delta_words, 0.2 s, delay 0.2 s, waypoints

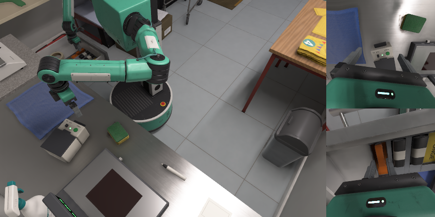R -708 1177 1403, 1 100 0, 77 0 -64, 32. L -387 734 520, 0 100 0, 64 0 -77, 110. Base. Camera 1229, -1 83 56, 100 1 0

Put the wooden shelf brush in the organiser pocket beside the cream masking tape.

R left 32 up 38 near 70 tipaway 1 open 14 L right 1 tipaway 0 B500500500
